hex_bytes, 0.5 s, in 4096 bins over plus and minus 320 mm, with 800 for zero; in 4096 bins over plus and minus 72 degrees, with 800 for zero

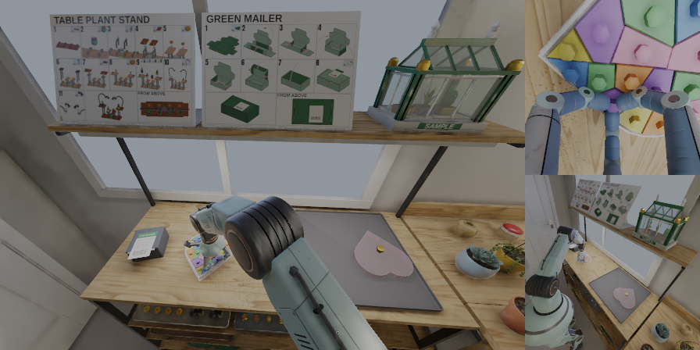R -189 704 387, 1 100 0, 45 0 89, 9, tips 0 -12 131, 11 6 131, -11 6 132. Base. Camera 722, 0 58 81, 100 0 0

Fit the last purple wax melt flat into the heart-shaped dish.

7EC80A785800800800A9280076081C8A385682B75885D829800800800
